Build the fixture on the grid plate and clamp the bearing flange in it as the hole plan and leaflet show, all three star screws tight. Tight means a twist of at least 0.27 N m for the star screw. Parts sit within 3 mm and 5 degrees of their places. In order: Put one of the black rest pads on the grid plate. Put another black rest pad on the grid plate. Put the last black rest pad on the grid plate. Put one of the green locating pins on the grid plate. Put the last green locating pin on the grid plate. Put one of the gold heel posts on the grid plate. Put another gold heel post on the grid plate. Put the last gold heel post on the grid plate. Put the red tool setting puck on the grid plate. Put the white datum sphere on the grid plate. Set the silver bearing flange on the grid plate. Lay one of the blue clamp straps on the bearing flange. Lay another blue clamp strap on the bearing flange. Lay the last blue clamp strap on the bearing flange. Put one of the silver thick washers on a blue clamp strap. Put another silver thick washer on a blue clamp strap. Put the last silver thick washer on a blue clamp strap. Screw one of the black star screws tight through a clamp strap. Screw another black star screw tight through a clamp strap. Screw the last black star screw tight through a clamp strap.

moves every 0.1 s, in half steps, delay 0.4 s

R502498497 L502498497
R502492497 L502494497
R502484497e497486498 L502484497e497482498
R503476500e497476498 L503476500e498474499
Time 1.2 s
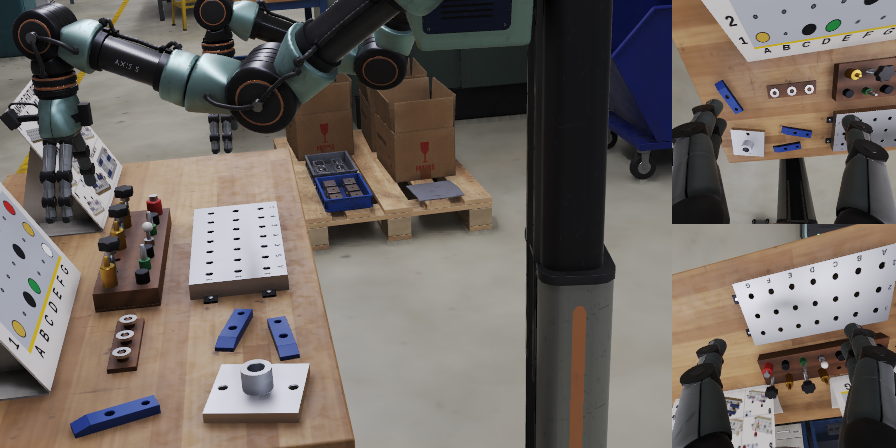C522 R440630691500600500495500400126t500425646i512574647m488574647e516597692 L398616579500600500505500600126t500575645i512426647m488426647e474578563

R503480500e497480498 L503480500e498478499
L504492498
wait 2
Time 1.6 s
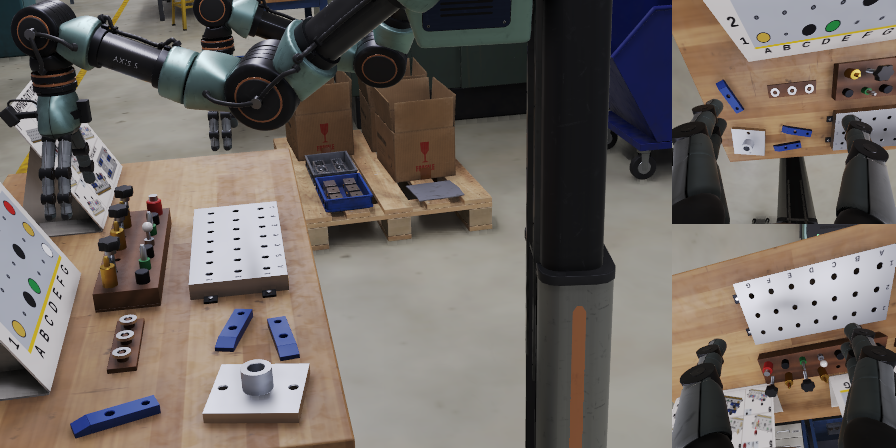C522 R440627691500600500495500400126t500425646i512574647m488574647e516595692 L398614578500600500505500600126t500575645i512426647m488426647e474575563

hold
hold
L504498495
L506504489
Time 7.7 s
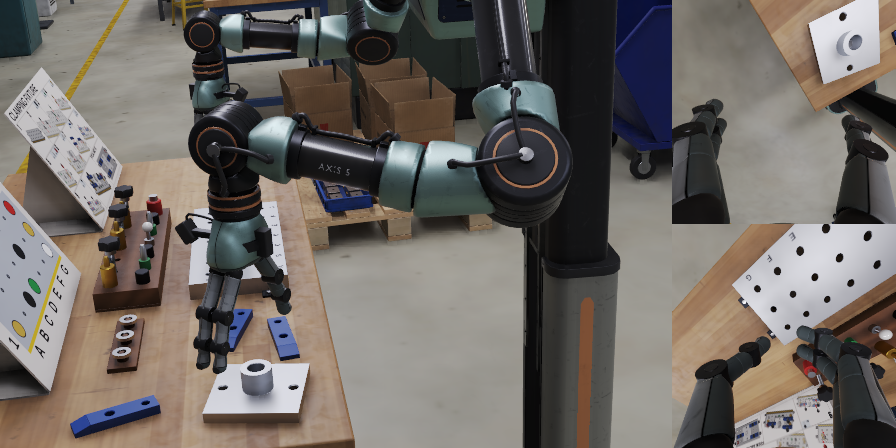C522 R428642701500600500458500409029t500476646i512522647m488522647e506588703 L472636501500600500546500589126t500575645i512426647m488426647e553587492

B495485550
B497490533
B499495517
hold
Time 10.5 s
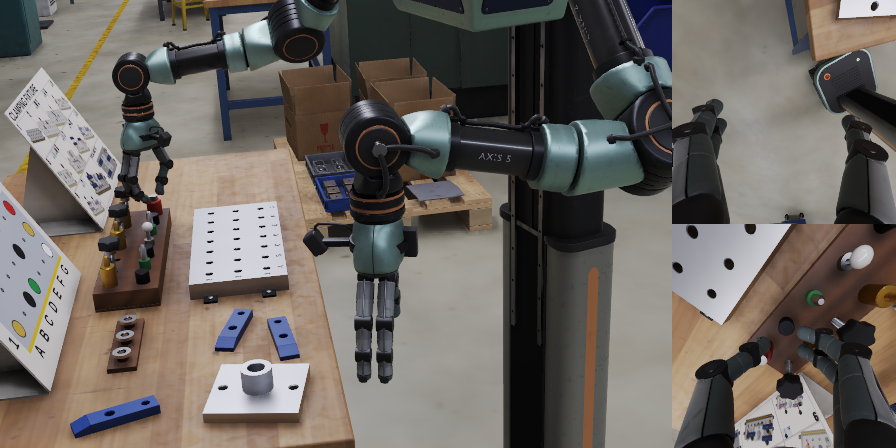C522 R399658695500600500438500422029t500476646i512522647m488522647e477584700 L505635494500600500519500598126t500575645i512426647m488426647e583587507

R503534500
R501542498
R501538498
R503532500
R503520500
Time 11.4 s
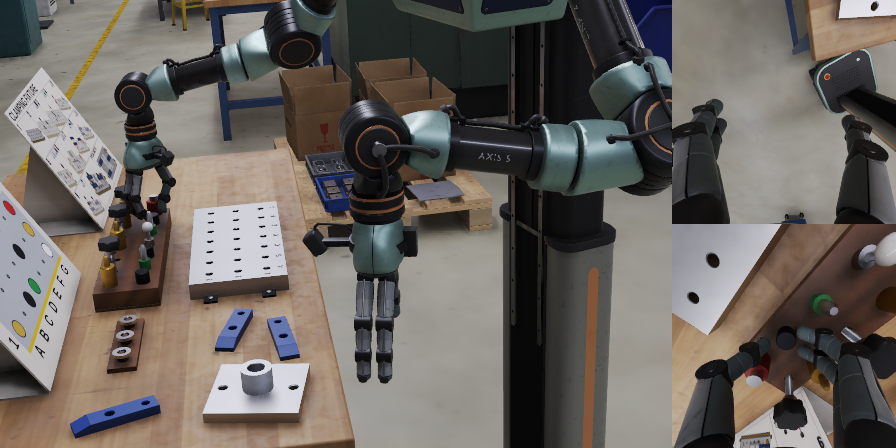C522 R399668695501600500438500422029t500476646i512522647m488522647e475586694 L505636494500600500519500598126t500575645i512426647m488426647e583587507

Rt500509500i500492500m500492500
R503500502t500502500i500499500m500499500
Rt500506498i500495499m500495499
Rt500506500i500495500m500495500
Rt500505500i500495500m500495500
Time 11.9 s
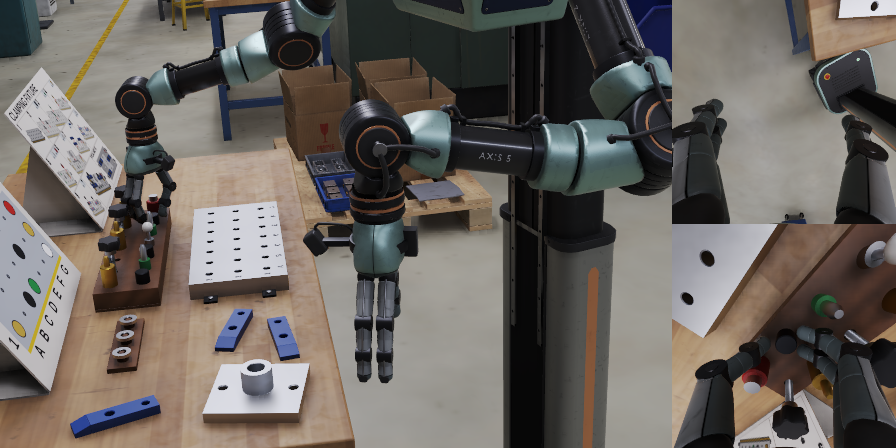C522 R399669695500600500438500422027t500478646i512521647m488521647e475586694 L505635494500600500519500598126t500575645i512426647m488426647e583587507

Rt500499500i500500501m500500501
Rt500503498i500497498m500497498
Rt500509496i500493497m500493497
Rt500512495i500490496m500490496
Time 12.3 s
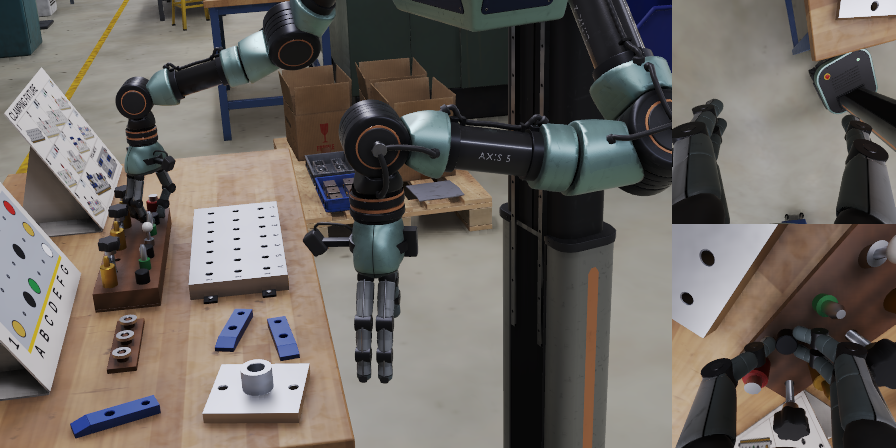C522 R399669695500600500438500422017t500483646i512517647m488517647e475586694 L505635494500600500519500598126t500575645i512426647m488426647e583587507

R502494501
R503474500t500511496i500490497m500490497
R506452499
R515430497
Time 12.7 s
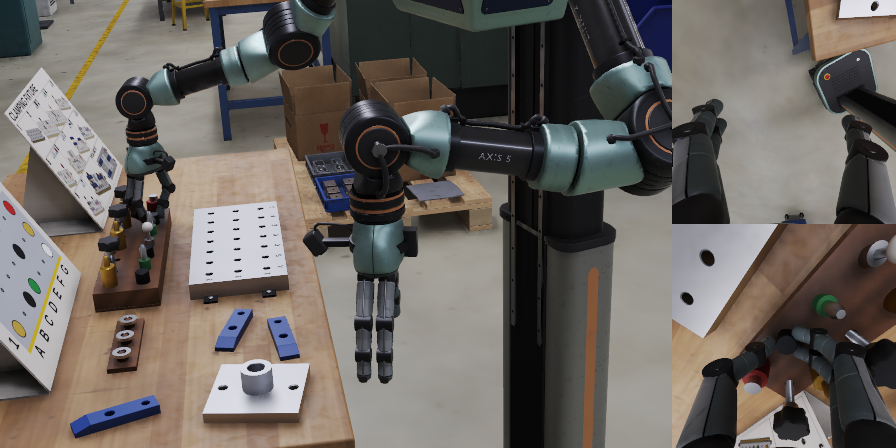C522 R399669695500600500438500422015t500484645i512517646m488516646e475586694 L505636494500600500519500598126t500575645i512426647m488426647e583587507

R532420495
R565438486
R598464476
R615492472
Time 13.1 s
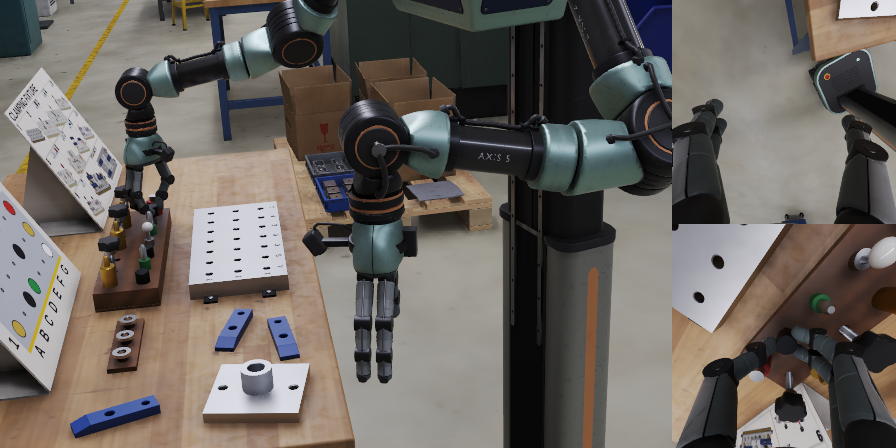C522 R400661695500600500438500422015t500484645i512516646m488516646e478585699 L505636494500600500519500598126t500575645i512426647m488426647e584587507

R615508472
R605522474
R593530477
R571536482
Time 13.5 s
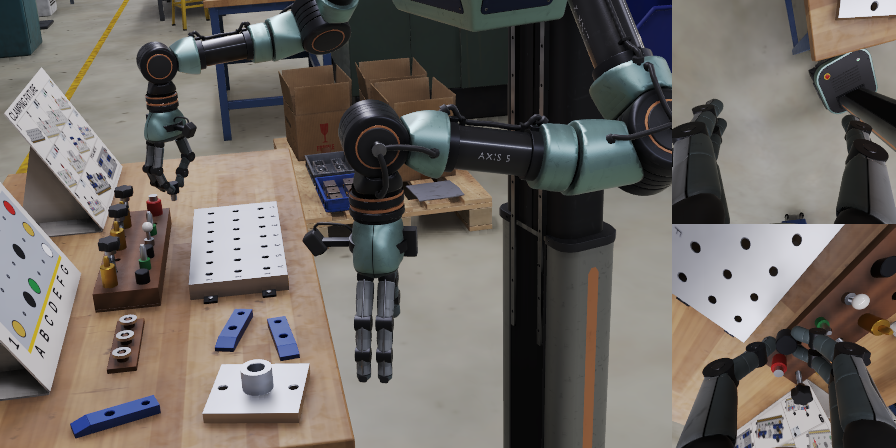C522 R420653690500600501438500422015t500484645i512516646m488516646e492582714 L506635494500600500519500598126t500575645i512426647m488426647e583587507

R552538486
R535536492
R518528497
R508516499
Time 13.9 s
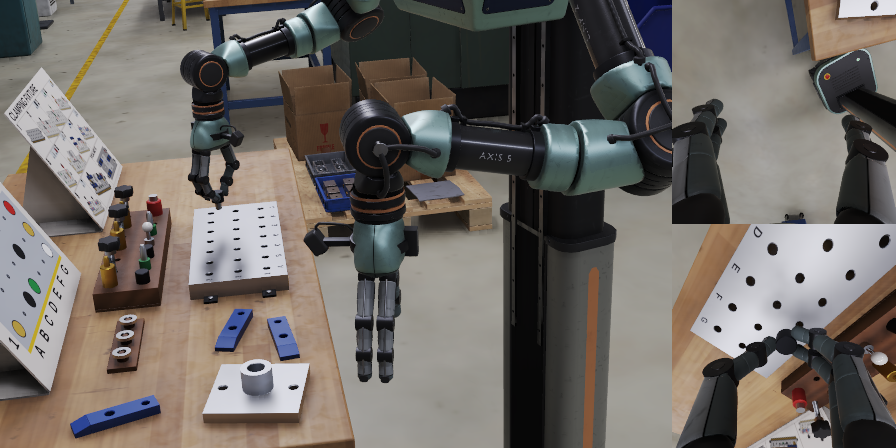C522 R436659686500600500438500422015t500484645i512516646m488516646e505581720 L506635494500600500519500598126t500575645i512426647m488426647e583587507

hold
hold
hold
R502500501
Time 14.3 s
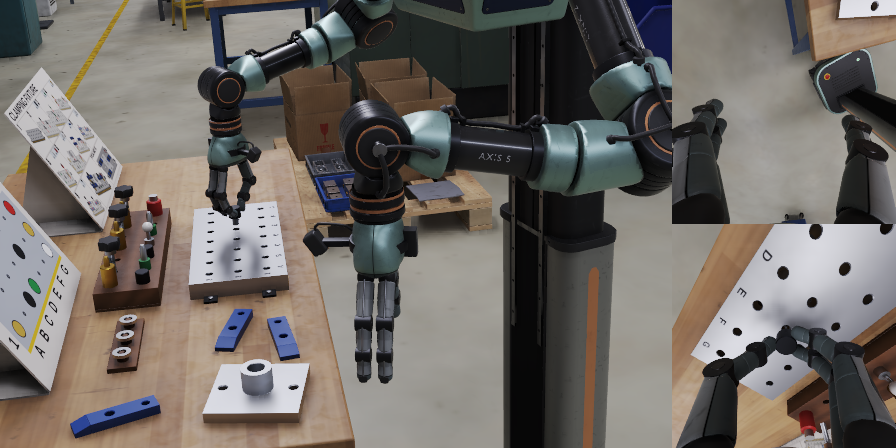C522 R441665684500600500438500422015t500484645i512516646m488516646e509584718 L505635494500600500519500598126t500575645i512426647m488426647e583587507

R503502500
R503506500
R503510500
R502514501
R502516501
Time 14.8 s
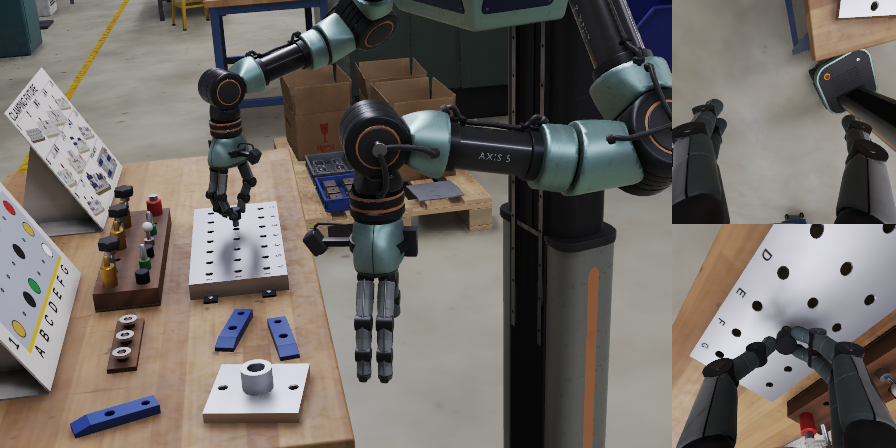C522 R441665684500600500438500422015t500484645i512516646m488516646e510584717 L505635494500600500519500598126t500575645i512426647m488426647e583587507

R502518501
R503514500
hold
R502500501
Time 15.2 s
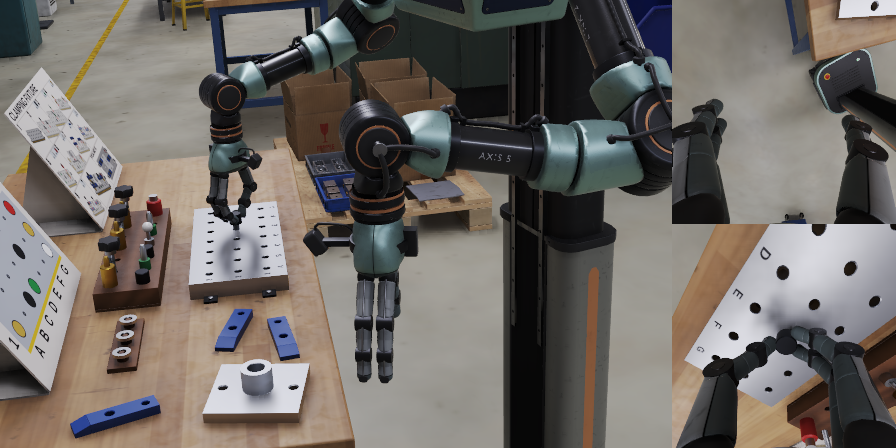C522 R441668684500600500438500422015t500484645i512516646m488516646e510586715 L505635494500600500519500598126t500575645i512426647m488426647e583587507

hold
hold
Rt500509497i500493498m500493498
Rt500503499i500498499m500498499
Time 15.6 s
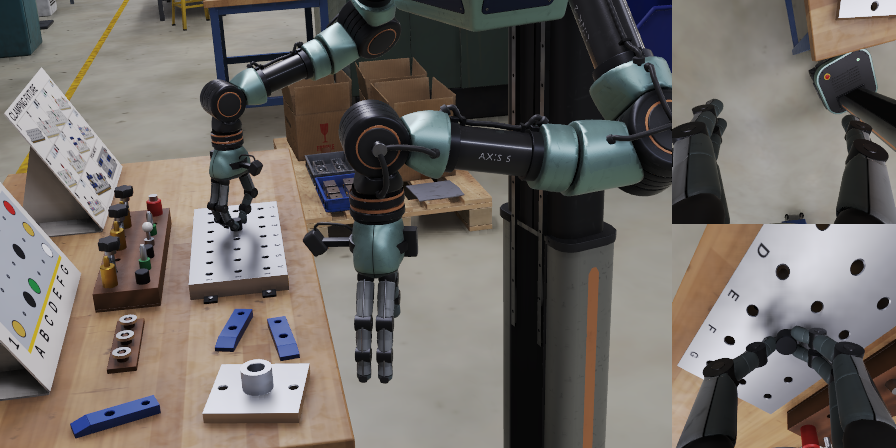C522 R441670684500600500438500422015t500484645i512516647m488516647e510587714 L505636494500600500519500598126t500575645i512426647m488426647e583587507

Rt500499500i500501500m500501500
R502494501t500498500i500502500m500502500
R500476497t500497500i500503500m500503500
R493458492500504500500t500496500i500504500m500504500
R469448475500516500500t500495500i500504500m500504500
R445450453500530500500
R425462437500540500500i500502500
R417476428500544500500
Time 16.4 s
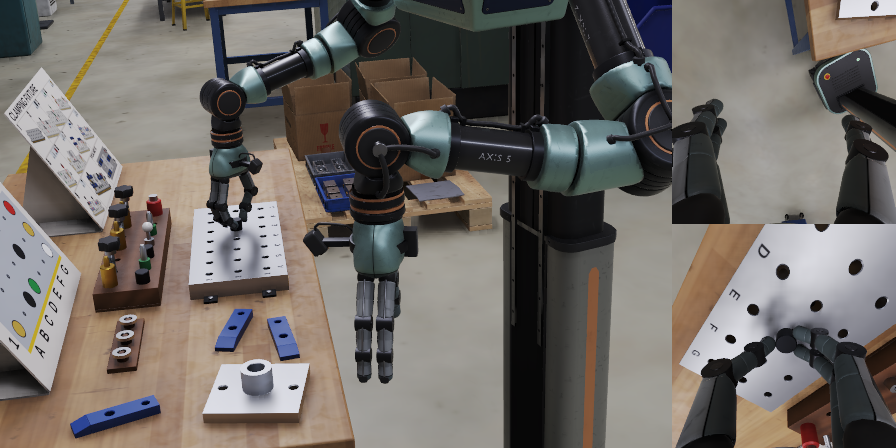C522 R441667684500600500437500422021t500481645i512519647m488519647e509586716 L505635494500600500519500598126t500575645i512426647m488426647e583587507

R413490426500544500500
R413498426500544500500
R421510432502540501500
R433520443502536501500
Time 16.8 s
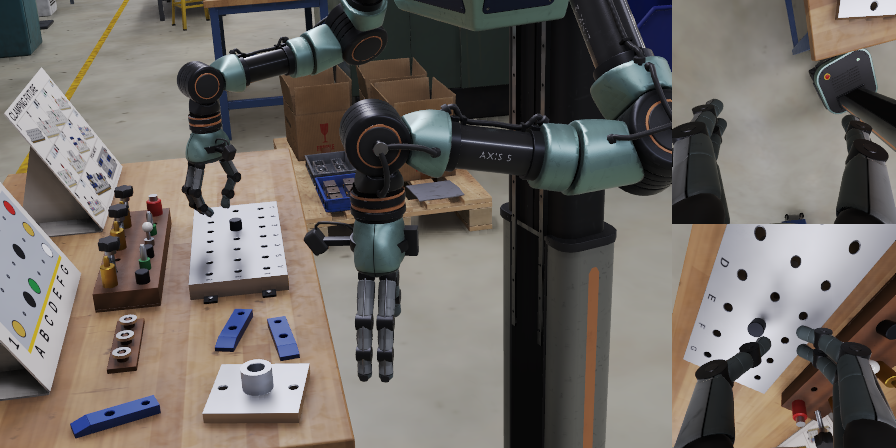C522 R426659672500600500419500441029t500477645i512522647m488522647e499593702 L505635494500600500519500598126t500575645i512426647m488426647e583587507

R448532456500528503500
R467538471500518503500
R486538486
R497530498
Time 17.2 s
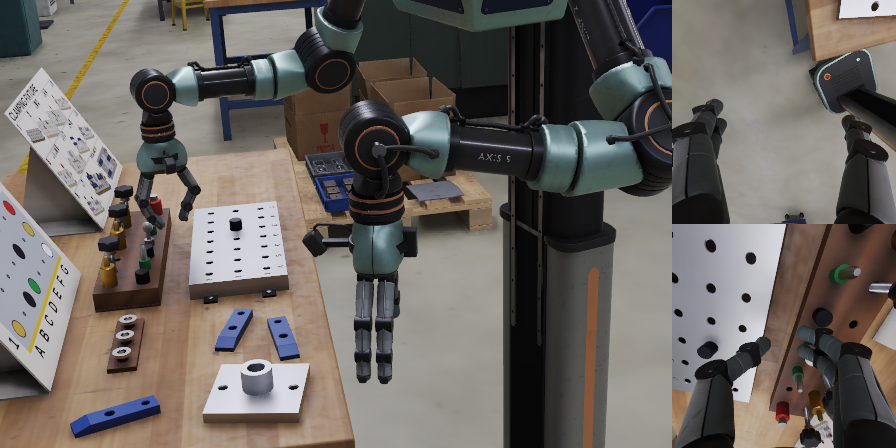C522 R409661657501600500405501468029t500477645i512522647m488522647e484596680 L505636494500600500519500598126t500575645i512426647m488426647e583587507

R502516504499500502500
R503504502
R502498501
hold
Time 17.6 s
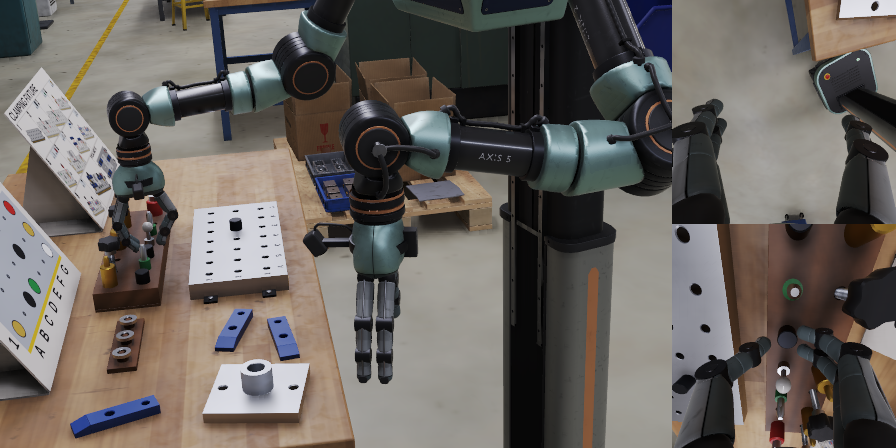C522 R404668653500600500403500476029t500477645i512522647m488522647e480595673 L505636494500600500519500598126t500575645i512426647m488426647e584587507

hold
hold
Rt500508500i500491500m500491500
R502498501t500501500i500498500m500498500
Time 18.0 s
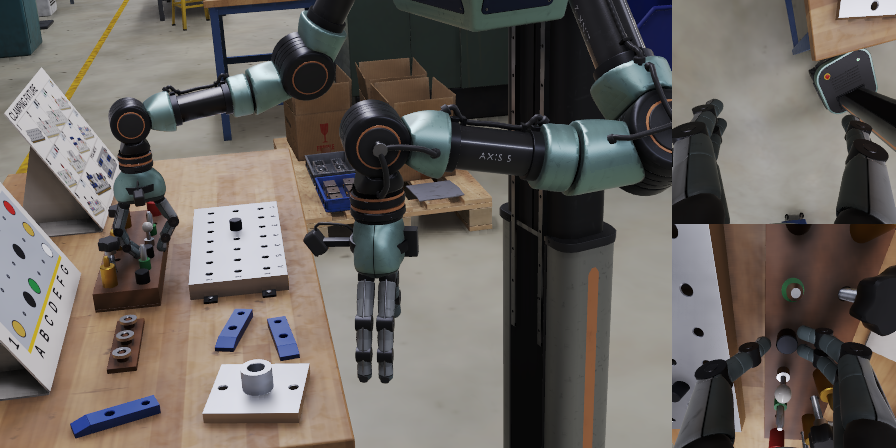C522 R404669653500600500403500476029t500477645i512522647m488522647e480596673 L505636494500600500519500598126t500575645i512426647m488426647e584587507

Rt500505499i500495499m500495499
Rt500505500i500494499m500494499
Rt500504500i500495500m500495500
Rt500501500i500501500m500501500
Rt500503499i500497499m500497499
Rt500508496i500493497m500493497
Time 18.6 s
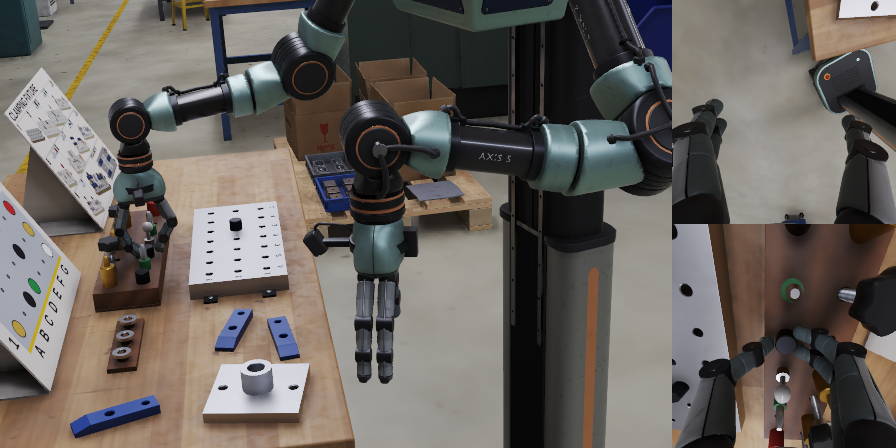C522 R404669653500600500403500476020t500481645i512518646m488518647e480595673 L505636494500600500519500598126t500575645i512426647m488426647e584587507

Rt500512495i500490496m500490496
R502496501
R502478501t500511496i500490497m500490497
R503456502
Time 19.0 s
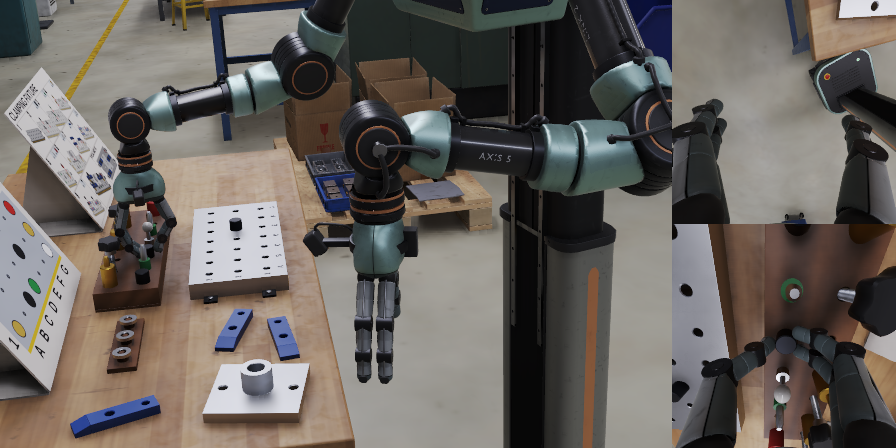C522 R404669653500600500403500476016t500483645i512516646m488516646e480595673 L505636494500600500519500598126t500575645i512426647m488426647e584587507

R510436503i500491497
R522428505
R554454510
R586492515
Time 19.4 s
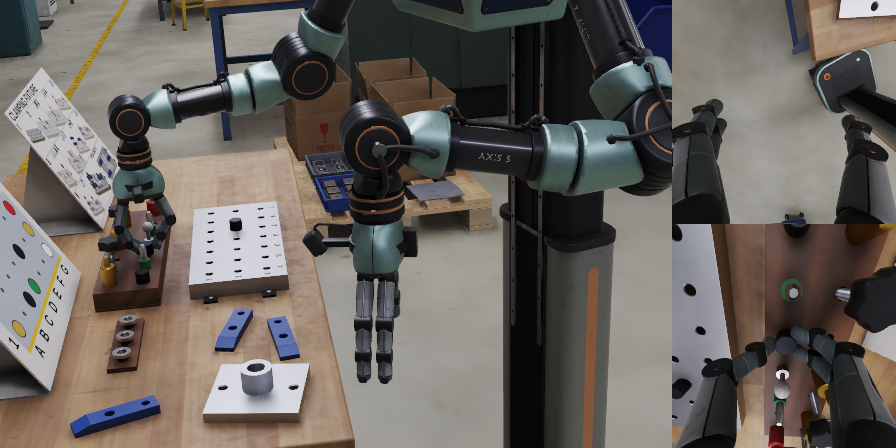C522 R404665653500600500403500476015t500484645i512515646m488515646e480596674 L505636494500600500519500598126t500575645i512426647m488426647e584587507

R597518516
R588522514
R571524513
R554526510
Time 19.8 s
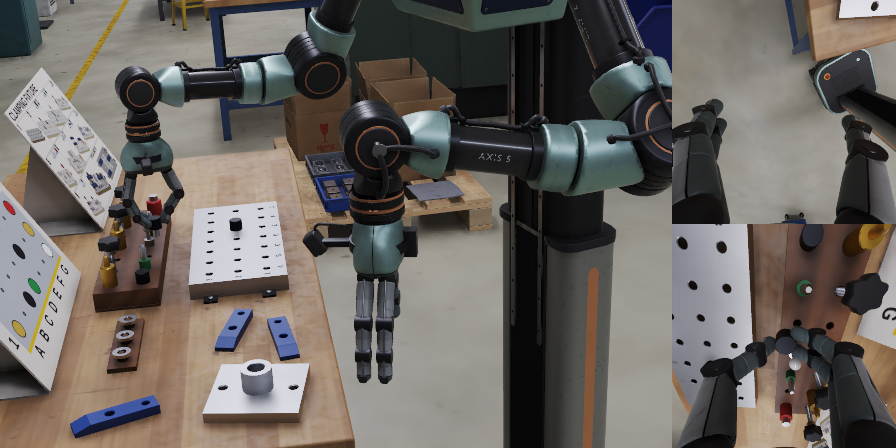C522 R417657655500600500403500476015t500484645i512515646m488515646e490598682 L505636494500600500519500598126t500575645i512426647m488426647e584587507

R532526505
R517522501
R509512502
R503502502
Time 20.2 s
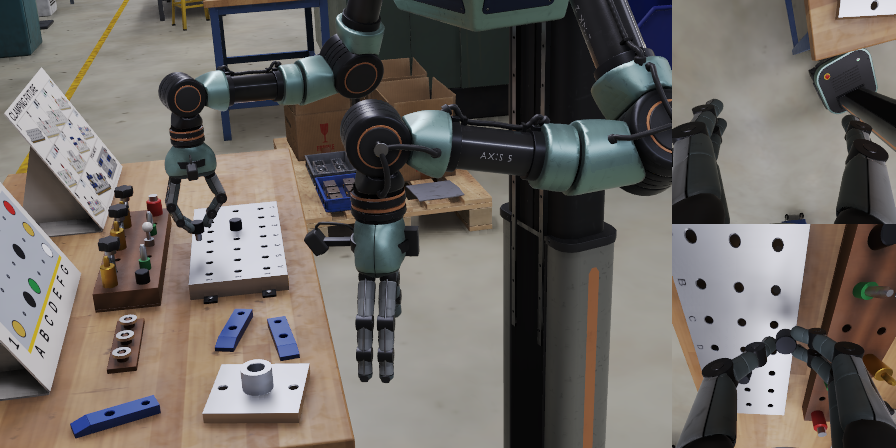C522 R429662658500600500403500476015t500484645i512515646m488515646e503600688 L506635494500600500519500598126t500575645i512426647m488426647e583587507

hold
hold
hold
hold
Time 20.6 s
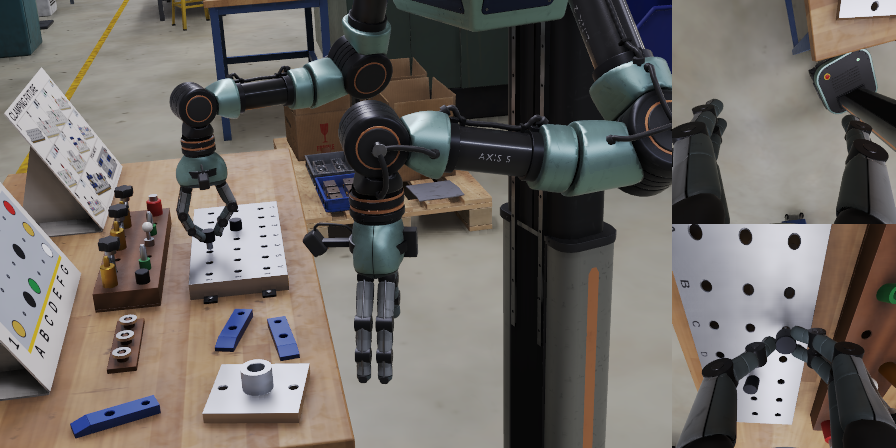C522 R431665658500600500403500476015t500484645i512515646m488515646e505600688 L505636494500600500519500598126t500575645i512426647m488426647e583587507

hold
R500498500
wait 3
R503500502
R503504502
R503508502
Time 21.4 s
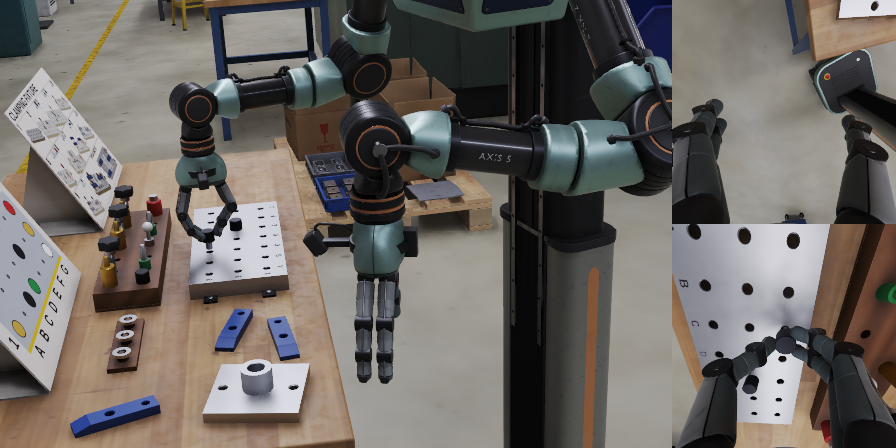C522 R431665658500600500403500476015t500484645i512515646m488515646e505600688 L505636494500600500519500598126t500575645i512426647m488426647e583587507

R502512501
R502514501
R503516500
R503516500
R502514501
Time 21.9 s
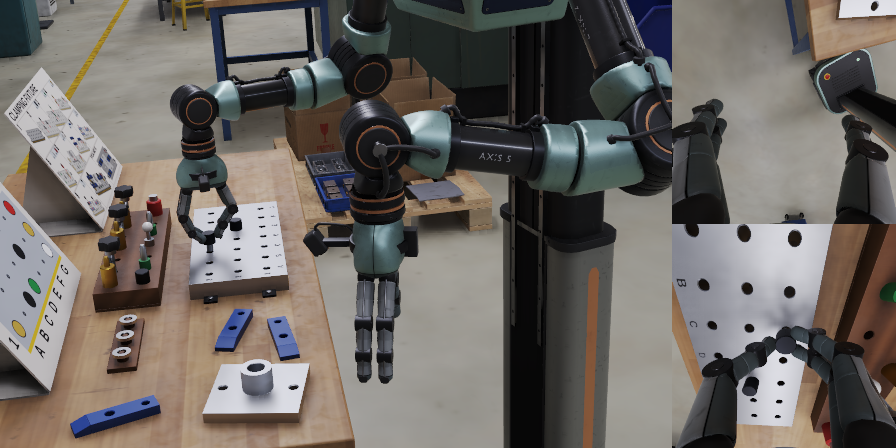C522 R431667658500600500403500476015t500484645i512515646m488515646e505601688 L505636494500600500519500598126t500575645i512426647m488426647e583587507

R502508501
hold
hold
hold
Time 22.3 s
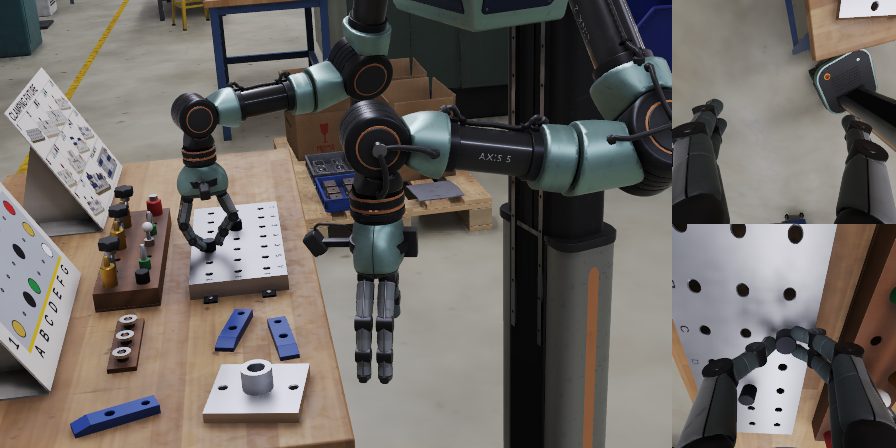C522 R431670658500600500403500476015t500484645i512515646m488515646e505601686 L505636494500600500519500598126t500575645i512426647m488426647e583587507

Rt500508497i500493498m500493497
R503500502t500503499i500498499m500498499
Rt500499500i500501500m500501500
R502496501t500498500i500502500m500502500
R498476499500498500500t500497500i500503500m500503500
R492454491500492500500t500496500i500504500m500504500
R472444465500474500500t500495500i500505500m500505500
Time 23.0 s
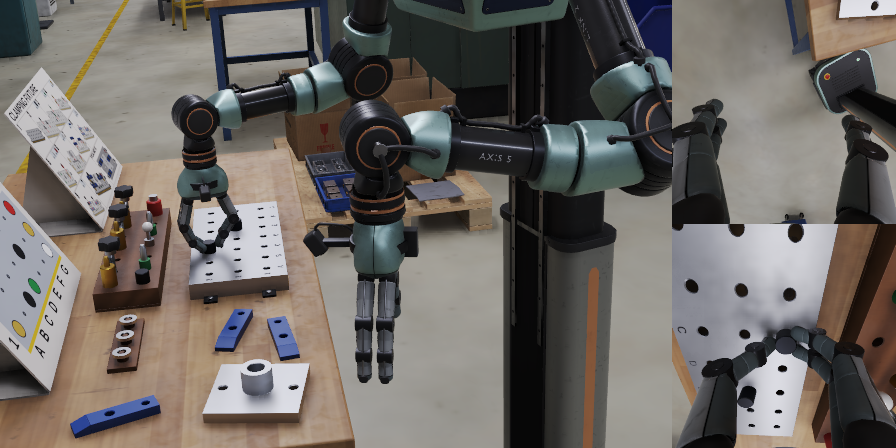C522 R431670658500600500403500476017t500483645i512516646m488517646e505601686 L505636494500600500519500598126t500575645i512426647m488426647e583587507

R453448437500454500500t500497500
R435464418500442500500
R426480407500434500500t500499500
R430500408500434500500
